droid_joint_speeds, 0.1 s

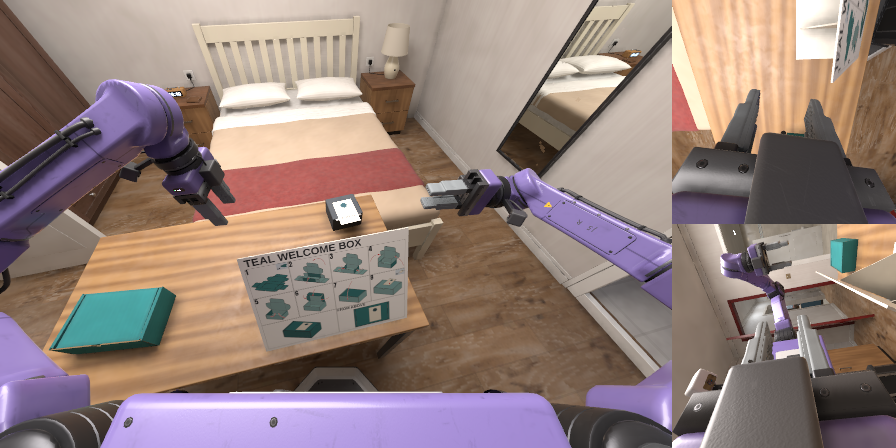R joints 93 75 79 99 26 -84 16, 468 -203 375, -9 100 0, 0 0 -100, 30. L joints 99 65 104 113 -30 -126 5, 448 243 356, 4 -14 -99, -100 0 -4, 51. Torso joints 788. Base. Head 0 52. Camera 125 1 717, 62 0 -79, 0 -100 0

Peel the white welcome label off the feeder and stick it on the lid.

[0.00, 0.00, 0.00, 0.00, 0.00, 0.00, 0.00, 0.68, 0.00, 0.00, 0.00, 0.00, 0.00, 0.00, 0.00, 0.46, 0.000, 0.000, 0.000, 0.09, 0.00, 0.00]
